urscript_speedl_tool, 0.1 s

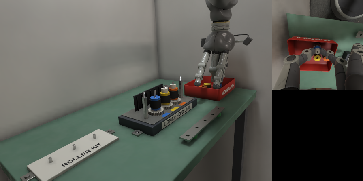R 290 213 746, -3 100 -4, -62 -5 -78, 14, tips 0 -20 175, 30 116 165, 0 17 177, -30 119 161. Camera 276, -3 30 96, 100 9 0

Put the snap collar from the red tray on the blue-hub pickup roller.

speedl(in_tool([0.000, 0.000, 0.000, 0.00, 0.00, 0.00]), a=5)
rq_move(255)
set_thumb([0.000, 0.000, 0.000])
set_index([0.000, -0.012, 0.016])
set_middle([0.000, -0.011, -0.008])
set_ring([0.000, -0.024, 0.022])
